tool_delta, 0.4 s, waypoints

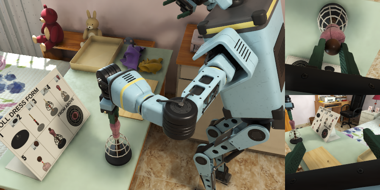R 146 642 1409, -81 7 -58, -58 -26 77, 110. L -124 799 780, 0 100 0, -33 0 -94, 27. Base. Camera 1040, -1 66 75, 100 2 0

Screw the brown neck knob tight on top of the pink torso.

R500500500 L500500502500500607494 B500500500
